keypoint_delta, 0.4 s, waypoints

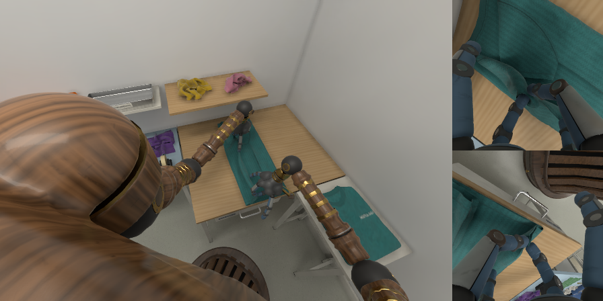R 164 845 356, -37 93 -6, -92 -38 -14, 0, tips 0 -10 174, 116 0 177, 0 8 173, -115 0 177. L 76 812 765, -6 96 28, 100 4 6, 1, tips 0 12 176, 116 0 177, -1 -8 174, -115 0 177. Base. Head 35 52. Camera 1698, 0 79 61, 100 0 0

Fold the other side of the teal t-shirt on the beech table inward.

R522515502488495503488494505t500517488m500475481r500500500 L529514511499500497508500500t500493496i500500500m501510494r499500500 B500500500
